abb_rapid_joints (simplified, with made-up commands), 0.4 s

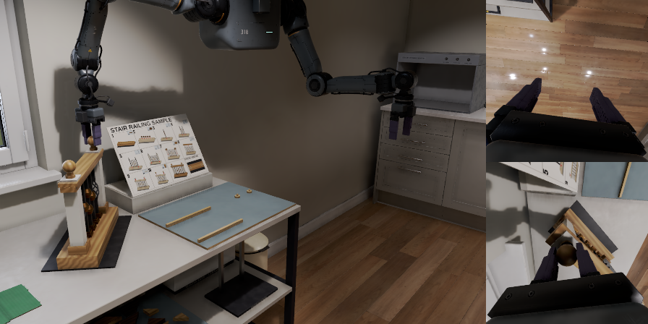R joints 7 103 -130 102 33 3 152, -141 -606 322, 1 0 -100, 94 34 1, 36. L joints 22 4 8 79 2 -102 -11, 550 331 326, 0 0 -100, 0 100 0, 94. Torso joints 751. Camera 1301 -1176 698, -71 64 -30, 67 74 0
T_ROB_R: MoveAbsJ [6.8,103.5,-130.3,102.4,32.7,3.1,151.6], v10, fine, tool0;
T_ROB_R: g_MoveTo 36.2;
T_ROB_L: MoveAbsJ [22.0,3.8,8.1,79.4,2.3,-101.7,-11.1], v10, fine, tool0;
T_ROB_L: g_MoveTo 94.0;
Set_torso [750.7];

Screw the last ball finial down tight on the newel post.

T_ROB_R: MoveAbsJ [6.9,103.5,-130.3,102.4,32.7,3.1,152.0], v10, fine, tool0;
T_ROB_R: g_MoveTo 50.2;
